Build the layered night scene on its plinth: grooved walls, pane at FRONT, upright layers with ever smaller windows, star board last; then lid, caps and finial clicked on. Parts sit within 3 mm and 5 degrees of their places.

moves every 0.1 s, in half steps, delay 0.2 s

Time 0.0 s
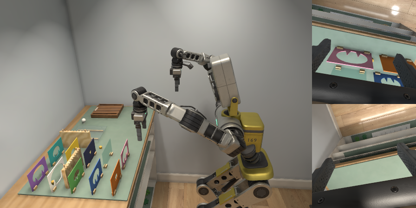C524 R535637615500600500484500401110e593609648 L480663522500600500484500401110e535622477

hold
R500498500 L500498500
R500490500e500490500 L500490500e500490500
R500478500e500478500 L500478500e500478500
R500468500e500466500 L500468500e500466500
R500460500e500460500 L500460500e500460500
R500452500e499456498 L500450500e501456502
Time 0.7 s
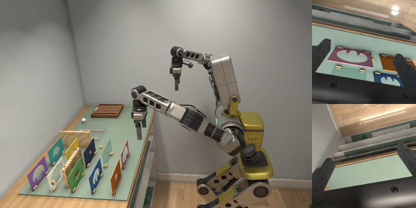C524 R535635615500600500484500401110e593607648 L480660522500600500484500401110e535620477

R500446500e497456497 L500446500e501456504
R500452500e498458499 L500452500e501458502
R500458500e500458500 L500458500e500458500
R500460500e500458500 L500460500e500458500
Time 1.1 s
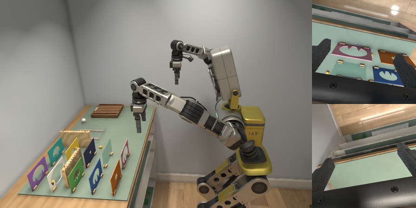C524 R535625615500600500484500401110e593598647 L480650522500600500484500401110e535611478

R500462500e500458500 L500462500e500458500
R500460500e500458500 L500460500e500460500
R500458500e500458500 L500458500e500460500
R500458500e500458500 L500460500e500460500
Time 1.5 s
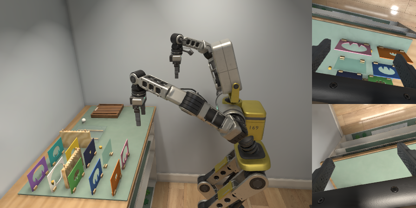C524 R535616615500600500484500401110e593589647 L480641522500600500484500401110e535602478

R500458500e500458500 L500458500e500458500
R500460500e501458502 L500460500e499458498
R500458500e500458500 L500456500e500456500
R500458500e500458500 L500458500e500458500
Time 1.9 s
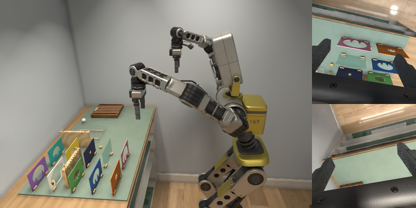C524 R534607615500600500484500401110e593580647 L480632522500600500484500401110e535593478

R500458500e500458500 L500458500e500458500
R500458500e500458500 L500458500e500458500
R500458500e500458500 L500458500e500458500
R500458500e500458500 L500460500e500458500
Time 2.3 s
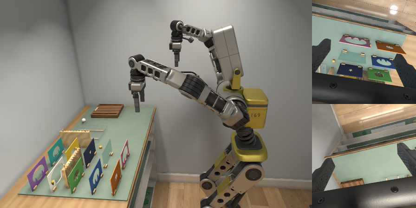C524 R535598615500600500484500401110e593570647 L480623522500600500484500401110e535584478

R500460500e500458500 L500460500e500458500
R500462500e501460502 L500462500e499460498
R500468500e501462504 L500468500e499460496
R500478500e502468506 L500478500e499468496
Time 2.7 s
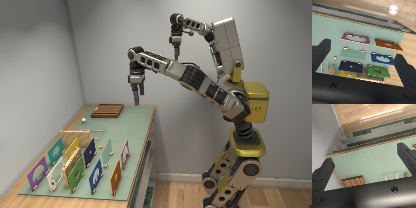C524 R534589615500600500484500401110e593561647 L480614522500600500484500401110e535575478

R500490500e501482502 L500488500e499482498
hold
R500498500
hold
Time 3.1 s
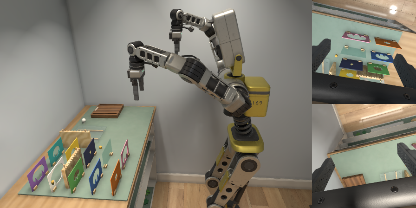C524 R535584615500600500484500401110e593555648 L480609522500600500484500401110e535568477

hold
hold
B503500496
B512500486
B525499472
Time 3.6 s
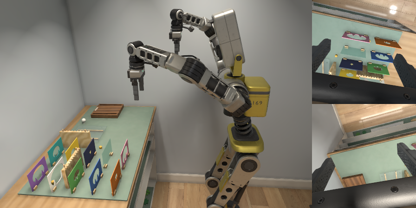C524 R535584615500600500484500401110e593555648 L480609522500600500484500401110e535568477

R495502503 L495502503 B538499458
B548498447
L497502503 B556497438
R501500502 L499500502 B561496432
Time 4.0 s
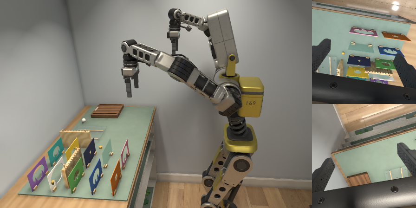C524 R531583622500600500476500403110e591555651 L470608533500600500477500403110e521568485

L499500504 B564496428
B564496427
B562496429
B558496434
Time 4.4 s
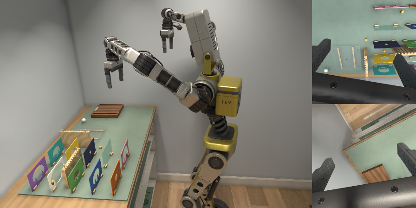C524 R522583643500600500457500409110e587555660 L444609569500600500458500409110e485568511

B551497442
B542498452
B531498465
L503498495 B519499478
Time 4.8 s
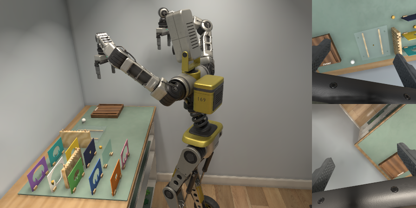C524 R518584666500600500440500420110e585555669 L427609608500600500441500420110e456568544

hold
R501498496 L500498494 B500500503
B499500511
B500500517
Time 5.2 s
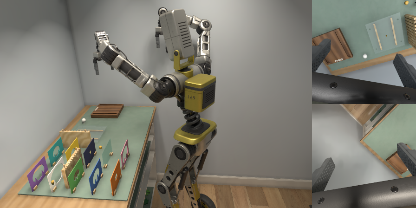C524 R518584675500600500435500424110e585555672 L423609624500600500435500424110e447568557

B501500524
R498500501 B501500531
B501500537
L499500498 B500500542
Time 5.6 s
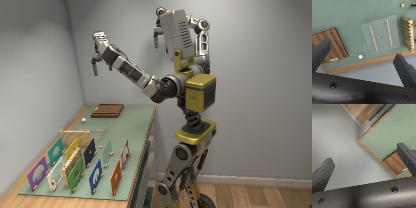C524 R513584673500600500438500421110e580555674 L421609617500600500439500421110e448568552

L499500498 B500500548
R499500498 B500500554
B500500560
B500500564
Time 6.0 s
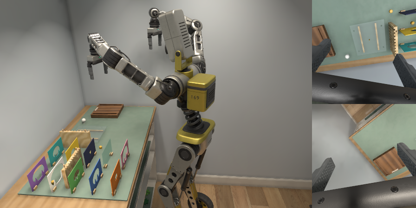C524 R502583668500600500449500414110e568555677 L417609601500600500449500414110e452568539

B500500568
R500500500 B500500572
L499500498 B500500576
B500500579
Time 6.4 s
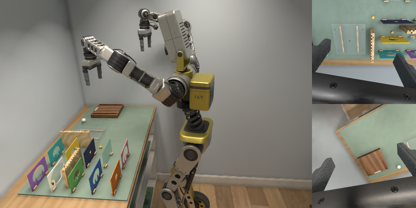C524 R486583657500600500466500406110e549555679 L415609575500600500466500406110e461568521

B500500581
B500500583
B500500585
R499500498 B500500586
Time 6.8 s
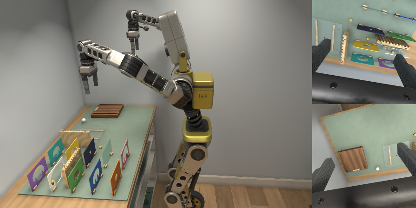C524 R469583640500600500489500401110e526555676 L420609544500600500489500401110e477568502

B500500586
B500500585
B500500584
B500500583
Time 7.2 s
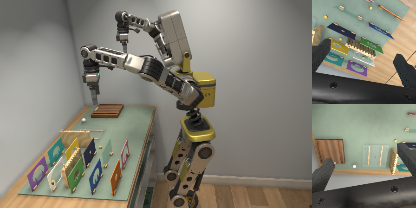C524 R456584617500600500514500401110e502555666 L433609512500600500515500401110e499568486

B500500582
B500500579
B500500576
R501500502 B500500572
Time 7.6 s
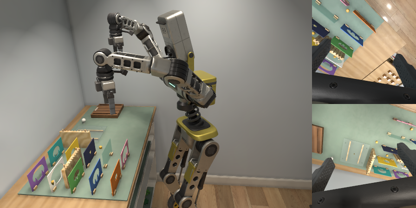C524 R449583592500600500538500408110e481555652 L453609485500600500539500408110e523568477

B500500568
B500500564
B500500560
B500500555
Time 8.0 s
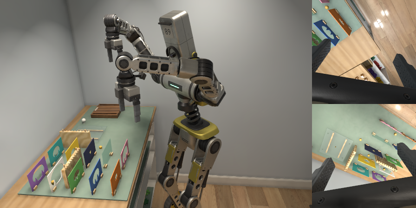C524 R449583571500600500558500418110e467555635 L476609466500600500558500418110e546568473

B500500549
B500500543
R499500502 L499500502 B500500536
B500500530
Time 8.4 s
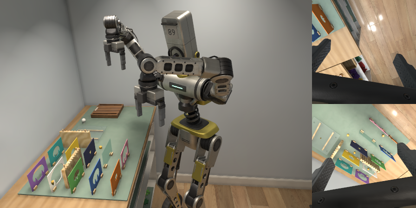C524 R452583552500600500572500430110e458555618 L498609455500600500572500430110e567568475

B500500524
L498498501 B500500517
B500500510
L498500501
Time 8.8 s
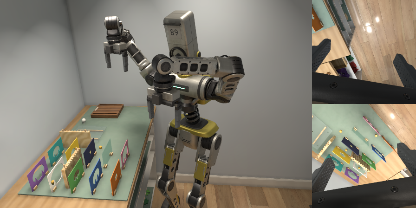C524 R455583544500600500577500437110e455555611 L508609451500600500577500437110e575568477

hold
hold
hold
hold
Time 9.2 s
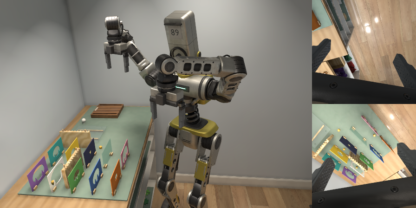C524 R455583543500600500578500437110e455555610 L509609451500600500578500438110e575568477

hold
R497502497
R492506492
R486510487498500499500e481514491
R479516485e470522487
R473520482497500497500e467526486
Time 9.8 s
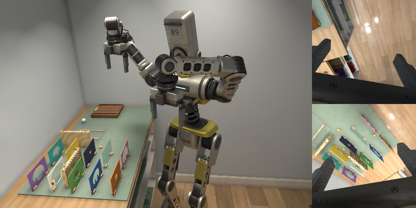C524 R454584543500600500578500437110e454555610 L509609451500600500578500438110e575568477

R467524478495502497500e464530483
R462528475495504497500e460538482
R455534473495506495500e457544480
R450540474494508493500e456550483
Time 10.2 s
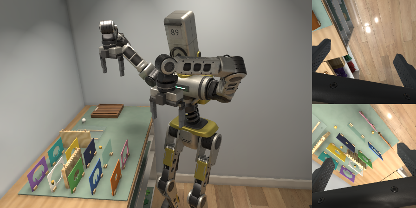C524 R449588539502600498578497437110e447561607 L509609451500600500578500438110e575568477

R444546476492510494500e455556485
R438550477492514494500e456562489
R433556483492518494500e459568492
R427562489492520494500e460572496
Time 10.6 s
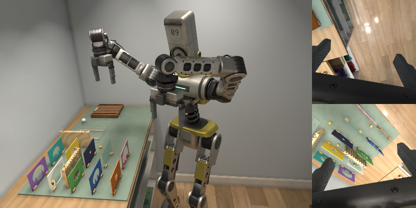C524 R438596533506600493574491433110e438571603 L509609450500600500578500438110e575568477

R420568496494524493500e463576502
R417574506496528493500e469576508
R415578516498530494500e476574513
R414580527499532496500e480572520
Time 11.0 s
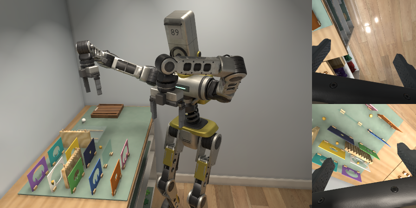C524 R423610530510599487562484423110e429586602 L509609450500600500578500438110e575568477

R415582539501536498500e484572525
R418582549504536499500e488564526
R422582558506536500500e493556529
R429578567509534502500e499554535
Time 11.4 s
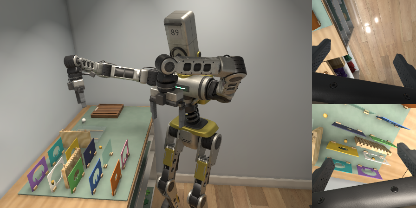C524 R404627536510598484541481411110e425602606 L509609450500600500578500438110e575568477

R435572573511534501500e501546533
R441564574511532501500e504540530 Le498500501
R449556574511528503500e506534530
R459550571511526503500e506524531
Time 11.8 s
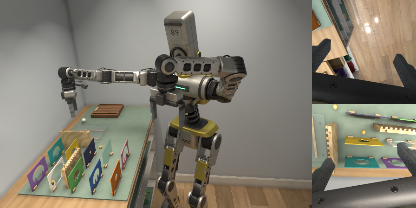C524 R387645552505599489513488402110e424616614 L509609450500600500578500438110e575569477

R466542565511522503500e504518524
R472532557509518504500e506520521
R479524547509514504500e505512517
R485518535507512502500e503506512
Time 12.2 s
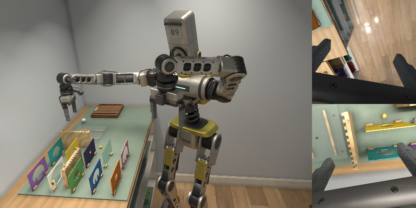C524 R379655565502600495497495400110e425620618 L509609451500600500578500438110e575568477

R491510521e502504508
R496504509502502501500e501502504
R499502502e500502500
hold
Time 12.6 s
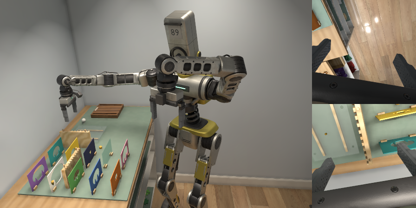C524 R376659573501600499489499401110e426622621 L509609451500600500578500438110e575568477

hold
R500502500500500500460
R502516499500500500460
R502534499500500500460
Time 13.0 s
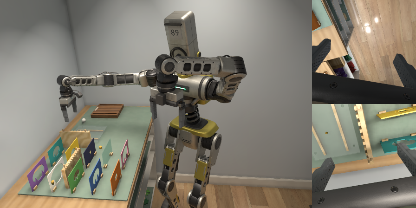C524 R375659573500600500489500401110e426622621 L509609450500600500578500438110e575569477

R499560498499500498466
R499578498
R501582498
R501572498
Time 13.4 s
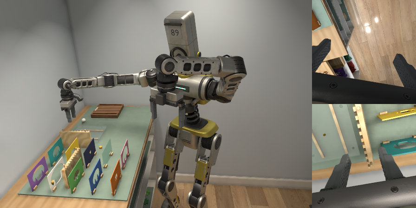C524 R376666573500600500489500401037e427624622 L509609450500600500578500438110e575569477

R499562498
R499556498
R500544500
R500530500
